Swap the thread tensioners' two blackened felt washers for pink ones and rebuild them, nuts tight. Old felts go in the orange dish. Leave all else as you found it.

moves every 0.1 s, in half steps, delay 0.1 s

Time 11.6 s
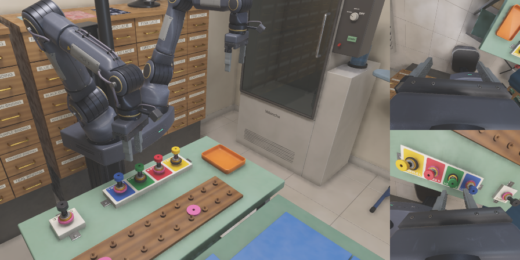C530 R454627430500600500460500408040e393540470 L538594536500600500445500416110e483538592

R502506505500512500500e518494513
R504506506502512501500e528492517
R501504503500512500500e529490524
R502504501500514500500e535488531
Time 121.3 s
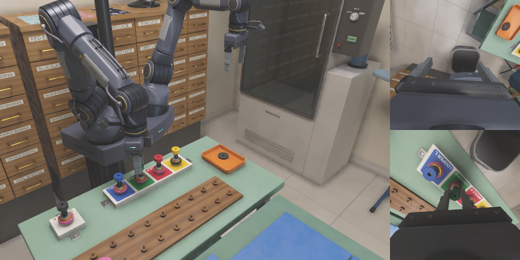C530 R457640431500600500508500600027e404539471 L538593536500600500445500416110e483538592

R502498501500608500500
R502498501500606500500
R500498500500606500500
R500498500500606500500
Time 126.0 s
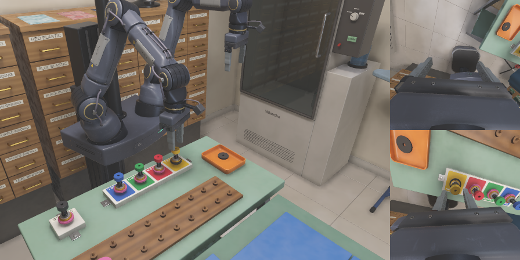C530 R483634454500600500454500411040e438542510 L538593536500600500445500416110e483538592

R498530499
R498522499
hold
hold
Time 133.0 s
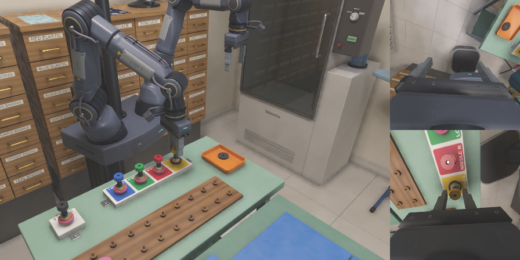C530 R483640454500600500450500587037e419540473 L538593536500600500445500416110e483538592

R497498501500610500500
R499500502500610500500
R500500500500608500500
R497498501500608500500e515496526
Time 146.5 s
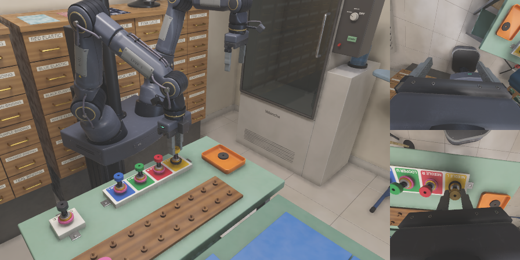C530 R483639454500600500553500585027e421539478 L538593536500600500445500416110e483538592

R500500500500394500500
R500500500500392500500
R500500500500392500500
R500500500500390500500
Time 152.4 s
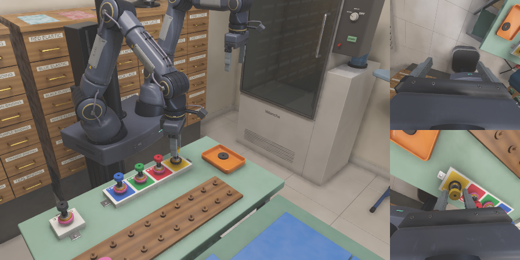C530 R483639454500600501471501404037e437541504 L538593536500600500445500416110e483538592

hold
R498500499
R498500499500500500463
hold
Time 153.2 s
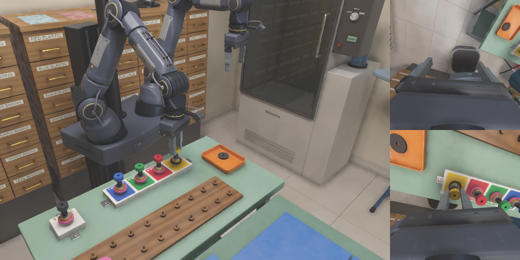C530 R483639454500600500453500412026e439542506 L538593536500600500445500416110e483538592

R499500502500474500500
R497500501500432500500
R497500501500404500500
R497500501500392500500
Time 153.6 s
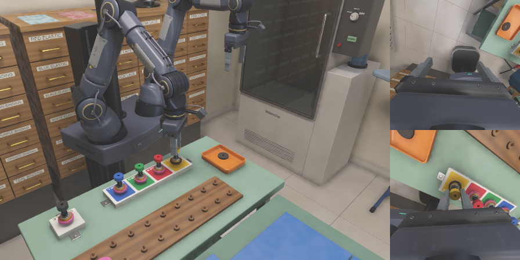C530 R483639454500600500484500401026e437541504 L538593536500600500445500416110e483538592

R497500501500390500500
R497500501500392500500
R497500501500394500500
R498500499500392500500
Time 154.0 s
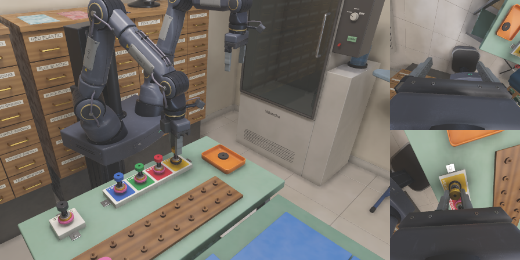C530 R483639454500600500561500420026e430538494 L538594536500600500445500416110e483538592

R498500499500390500500
R498500499500392500500
R500500500500394500500
R500500500500392500500
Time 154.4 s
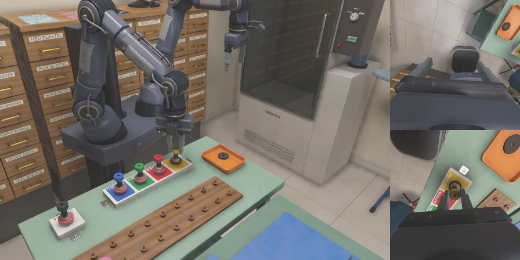C530 R483639454500600500600500491026e425538486 L538593536500600500445500416110e483538592

R500500500500394500500
R500500500500394500500
R500500500500394500500
R500500500500390500500e492504483
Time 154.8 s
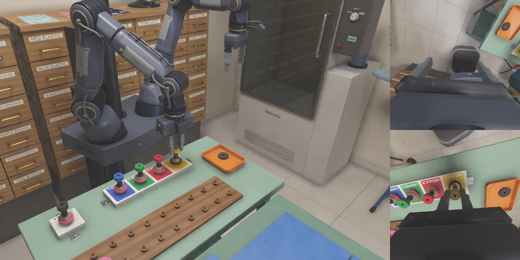C530 R483639454500600500576500565026e422539480 L538593536500600500445500416110e483538592

R500500500500390500500
R500500500500392500500
R500500500500394500500
R500500500501392498500
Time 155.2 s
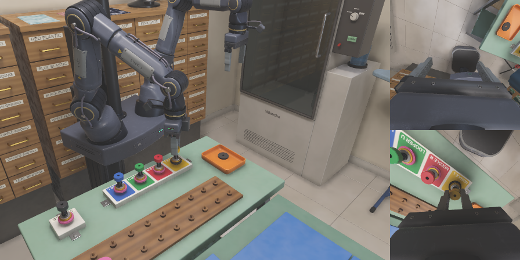C530 R483639454500600500504500600026e420539476 L538593536500600500445500416110e483538592

R500500500501392498500
R500500500500392500500
R499500502500392500500
R499500502500394500500
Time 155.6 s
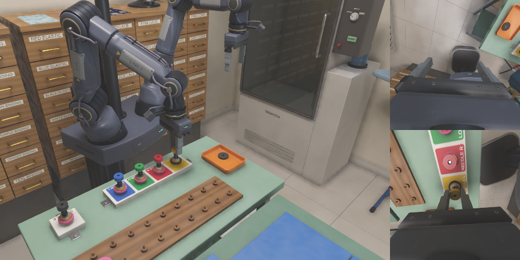C530 R483639454500600500430500572026e418541471 L538593536500600500445500416110e483538592

R499500502500394500500
R499500502501390498500
R499500502500390500500
R499498502500390500500e498504490
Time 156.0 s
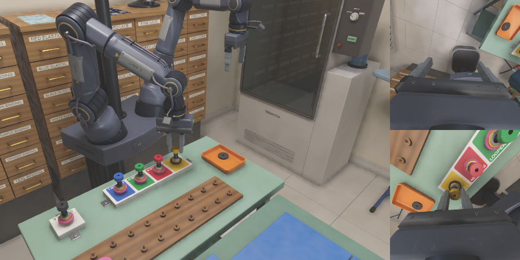C530 R483639454500600500400500500026e416542468 L538593536500600500445500416110e483538592

R499498502500392500500
R499496502500390500500
R499496502500390500500
R499496502500390500500
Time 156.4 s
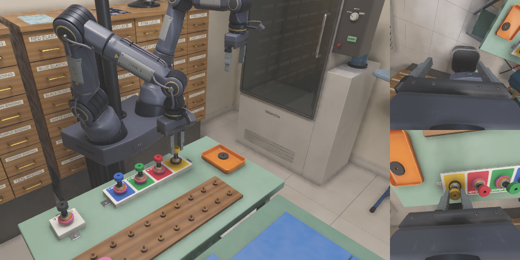C530 R483638454500600500432500427026e415543465 L538593536500600500445500416110e483538592

R497496501500416500500
R497498501500458500500
hold
hold
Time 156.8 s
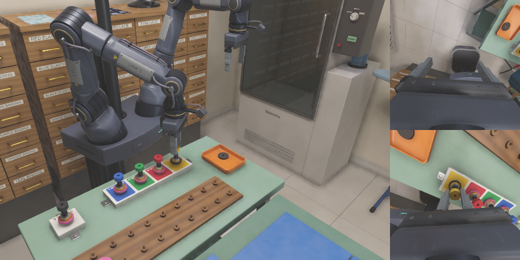C530 R483638454500600500474500403026e414544463 L538593536500600500445500416110e483538592

hold
R500494500
R502488496500506500500
R514484473500538500500
R528484447501572498500
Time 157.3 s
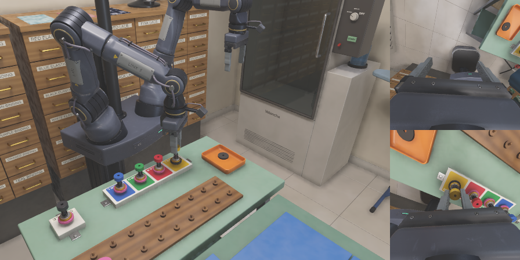C530 R484637453500600500469500405026e414544463 L538593536500600500445500416110e483538592

R537490427500592500500
R542496416500600500500
R546500411500602500500
R546500411498604499500e565530487
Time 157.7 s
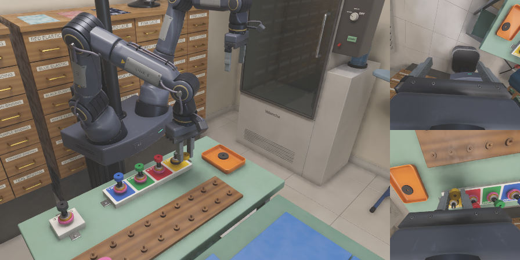C530 R493635437500600501415500447026e422547460 L538593536500600500445500416110e483538592

R545504415498604499500e567534488
R540510424498600499500e563540486
R534524434500600500500
R528538447500600500500
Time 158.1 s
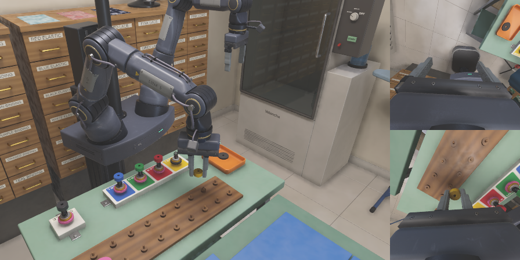C530 R502637419500600500402500522026e436554457 L538594536500600500445500416110e483538592

R516546468498588499500
R507548484498572499500
R501532494498544499500
hold
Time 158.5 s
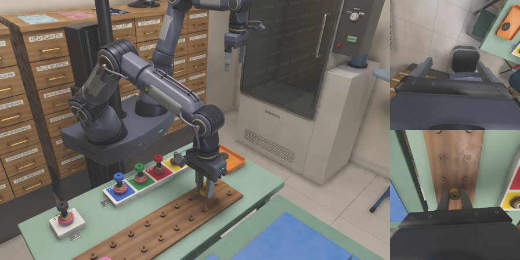C530 R506647412500600500432500573026e445562455 L538593536500600500445500416110e483538592

R499498502500502500500
hold
hold
R499508502
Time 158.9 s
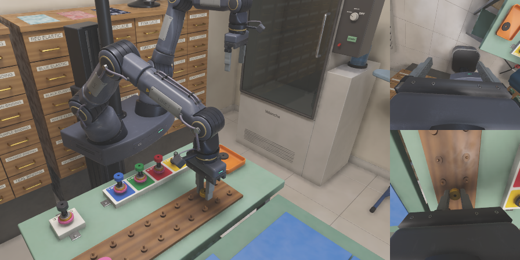C530 R506648412500600500434500575026e445563455 L538593536500600500445500416110e483538592

R498518504
R498522504
R497520503500500500514
R497510501
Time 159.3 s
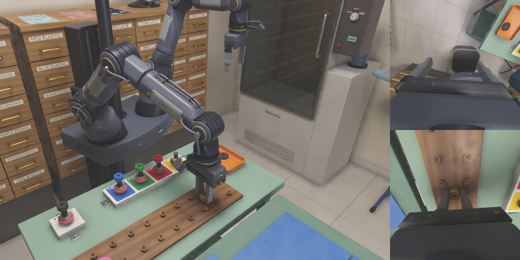C530 R506651412500600500434500575026e446563455 L538593536500600500445500416110e483538592

hold
hold
hold
hold
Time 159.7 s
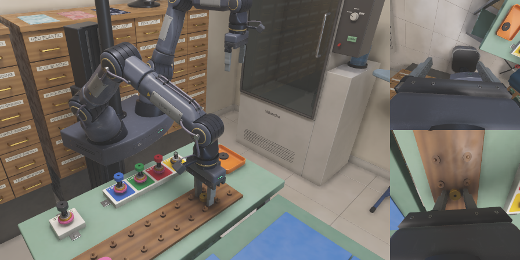C530 R506652412500600500434500575040e446564454 L538593536500600500445500416110e483538592

hold
hold
R499466502
R498434504
R492420512500500500497
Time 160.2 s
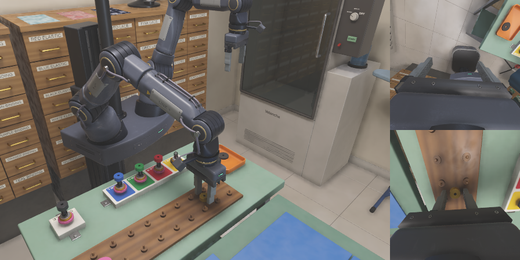C530 R506648412500600500434500575040e446563455 L538594536500600500445500416110e483538592

R485430524
R475448546
R464472567
R455486581
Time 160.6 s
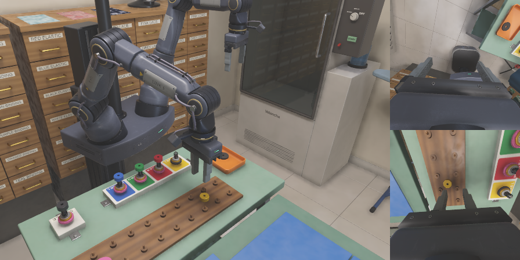C530 R502635420500600500434500575037e440555459 L538593536500600500445500416110e483538592

R454494584
R454498584
R454500584e451464537
R454502583
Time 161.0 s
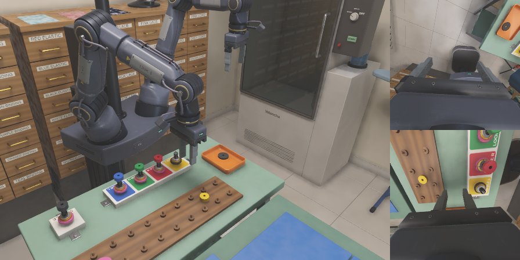C530 R492634438500600500434500575037e428545467 L538593536500600500445500416110e483538592

R457506577
R465512563
R477514542
R488510523
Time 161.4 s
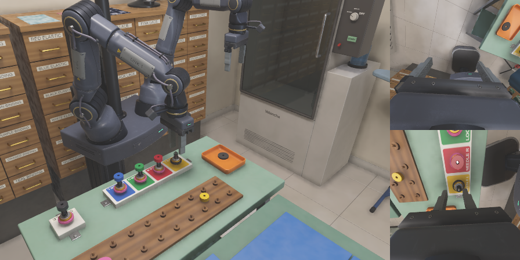C530 R484636453500600500434500575037e419540473 L538593536500600500445500416110e483538592

hold
hold
R498498499
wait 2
R498520499
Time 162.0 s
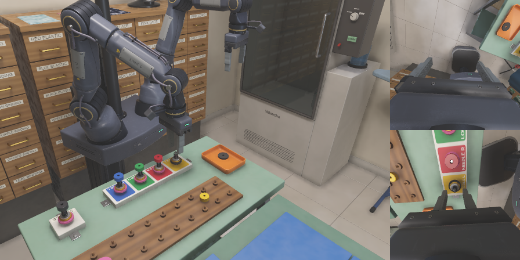C530 R483637454500600500434500575037e418540473 L538593536500600500445500416110e483538592

R498540499
R497546501
R497540501
R499524502499500497500
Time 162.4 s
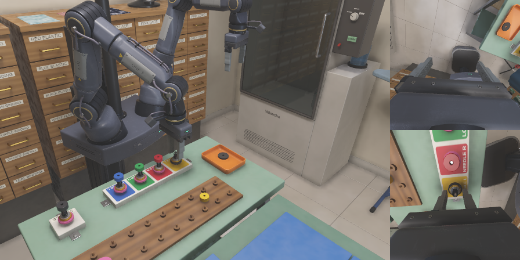C530 R483644454499600500434499575037e421541472 L538593536500600500445500416110e483538592

hold
R497498501
R498498499500500500483
hold
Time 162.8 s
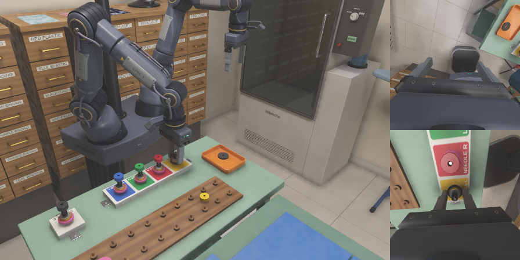C530 R483647454500600500434500575037e423541472 L538593536500600500445500416110e483538592

hold
hold
hold
hold
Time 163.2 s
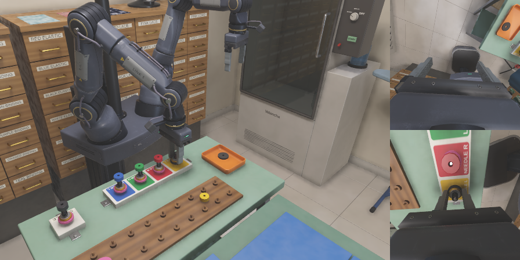C530 R483647454500600500434500575030e423541472 L538593536500600500445500416110e483538592

hold
hold
R499486502
R499474502
R497466501
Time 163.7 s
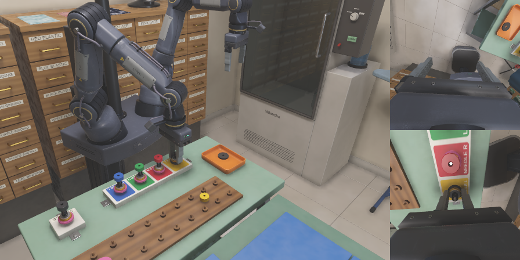C530 R483646454500600500434500575030e422541472 L538594536500600500445500416110e483538592

R497464501
R499464502
R499464502
R497464501
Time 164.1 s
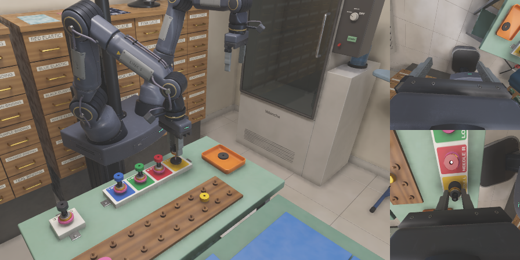C530 R483639454500600500434500575030e418540473 L538593536500600500445500416110e483538592

R499464497
R509474489
R521482477
R540490459
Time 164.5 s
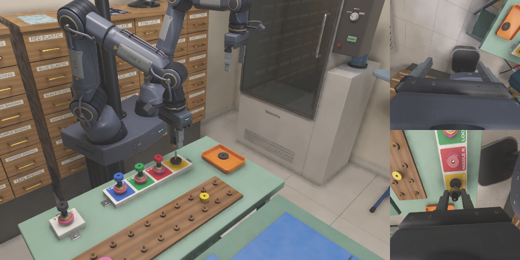C530 R484632453500600500434500575030e416539473 L538593536500600500445500416110e483538592

R554494443
R565498433
R570500426
R570504426
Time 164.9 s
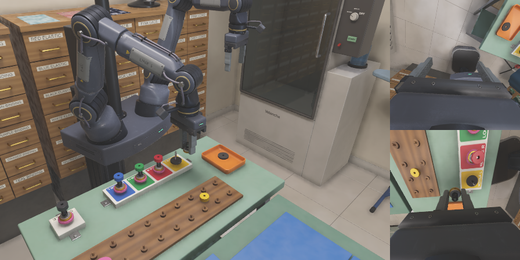C530 R495631441500600500434500575030e428544469 L538593536500600500445500416110e483538592

R567508429
R556522437e568556475
R545538452
R533552466
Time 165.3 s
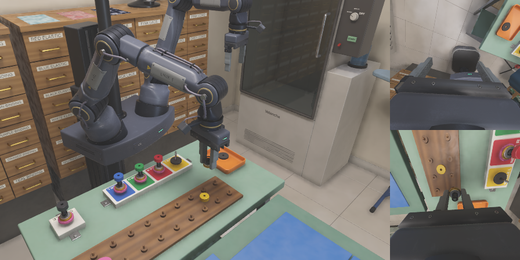C530 R510633426500600501434499575030e443555463 L538594536500600500445500416110e483538592

R521560478
R509552489
R503534497
R497516501
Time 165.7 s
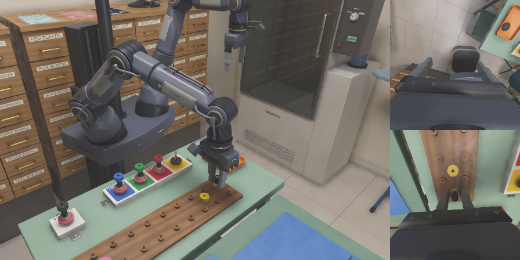C530 R515646421500600500434500575030e451564459 L538593536500600500445500416110e483538592

hold
R497498501
hold
R499500502
R497508501
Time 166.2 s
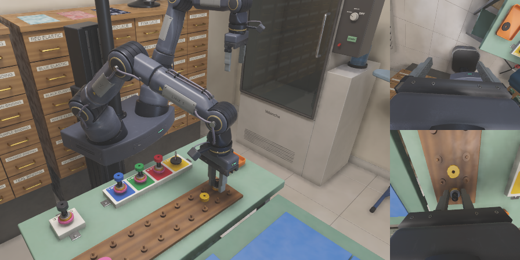C530 R515648420500600500434500575030e451564459 L538593536500600500445500416110e483538592

R497518501
R497522501
R498518499500500500512
R498510499
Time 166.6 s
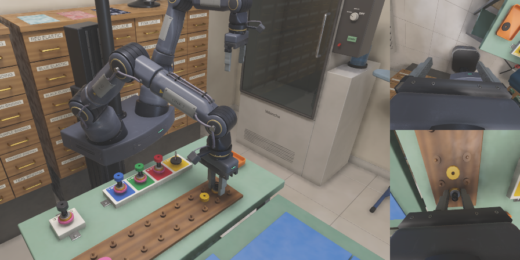C530 R515651420500600500434500575030e452565458 L538593536500600500445500416110e483538592

hold
hold
hold
hold
R499464502
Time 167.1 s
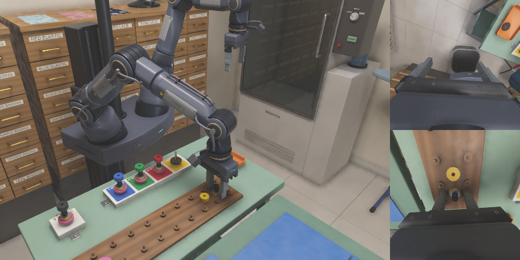C530 R515653420500600500434500575042e452566458 L538593536500600500445500416110e483538592

R497428503500500500508
R487414514
R472424529
R451448551
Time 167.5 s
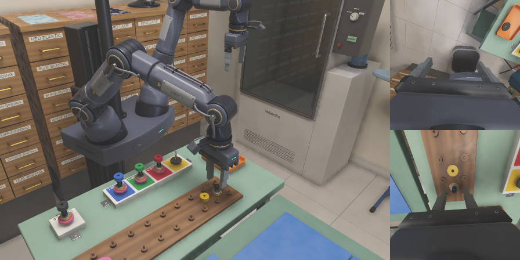C530 R514641421500600500434500575042e449562460 L538593536500600500445500416110e483538592

R433474571
R423490580
R422496581
R421500583
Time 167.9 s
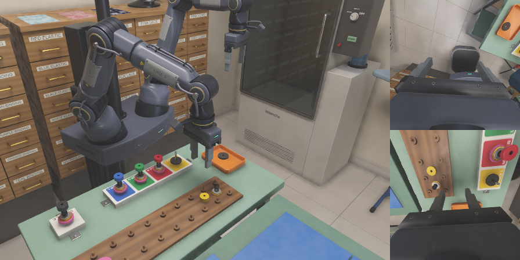C530 R501634435500600500434500575050e435548467 L538593536500600500445500416110e483538592

R426504577
R438512565
R455518548
R476512524e489492510
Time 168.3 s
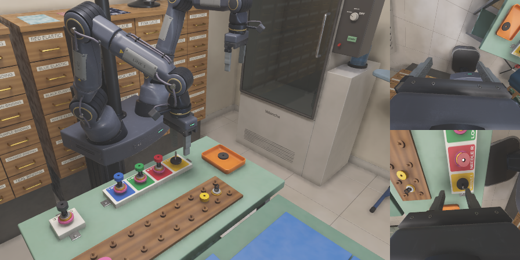C530 R486635451501600500434501575050e419541472 L538593536500600500445500416110e483538592

R491502509
hold
hold
R500522500
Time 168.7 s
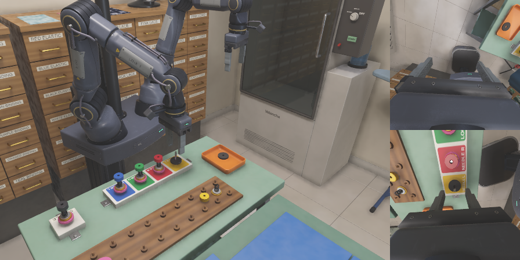C530 R483637454500600500434500575050e418539474 L538594536500600500445500416110e483538592

R500546500
R498556499
R498548499
R497528501
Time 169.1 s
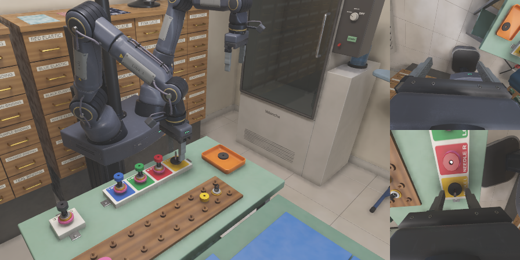C530 R483645454500600500434500575050e422541472 L538594536500600500445500416110e483538592

hold
hold
R500496500500500500482
R500498500
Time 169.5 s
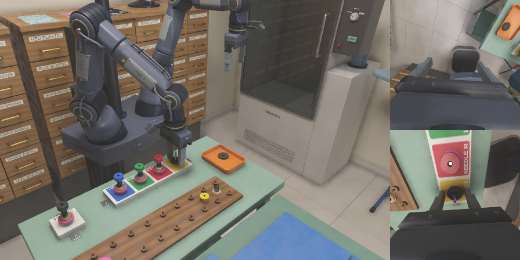C530 R483649454500600500434500575050e424542472 L538593536500600500445500416110e483538592

hold
hold
R497498501
hold
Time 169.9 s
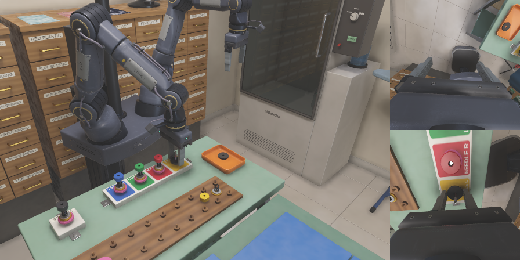C530 R483649454500600500434500575038e424542472 L538593536500600500445500416110e483538592

hold
R497498501498500499493
R497498501498500499504
hold
hold
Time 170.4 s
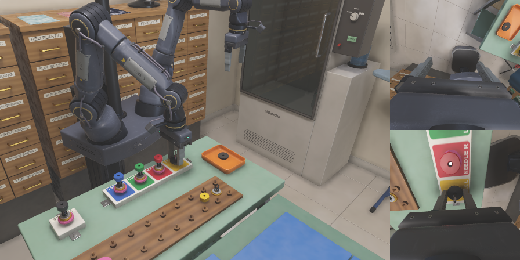C530 R483649454500600500434500575038e424542472 L538593536500600500445500416110e483538592

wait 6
R500480500
R500460500
R499450502
R497448501
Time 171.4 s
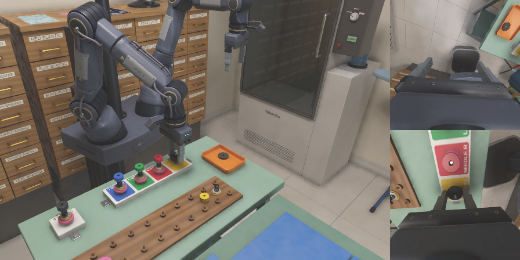C530 R483645454500600500434500575038e422541473 L538593536500600500445500416110e483538592

R497446501
R504450502
R533464504
R563478506
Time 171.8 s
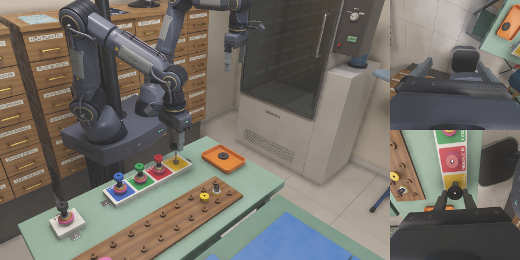C530 R484633454500600500434501575038e416539474 L538593536500600500445500416110e483538592

R588490509
R603498509
R607508510
R601518510
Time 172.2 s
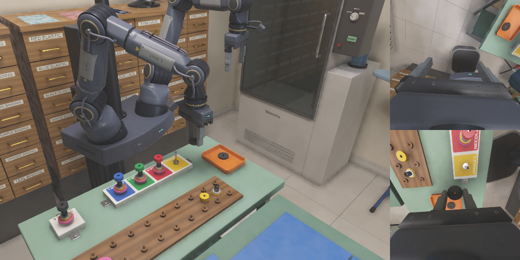C530 R502631456499600500434500575038e431543474 L538594536500600500445500416110e483538592

R586538508501500498500
R564558504e570546505
R536566503
R514558502
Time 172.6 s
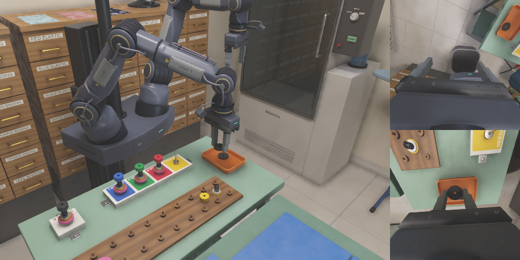C530 R521639457499600500434499575038e449554475 L538594536500600500445500416110e483538592

R503536499
hold
hold
R497498501
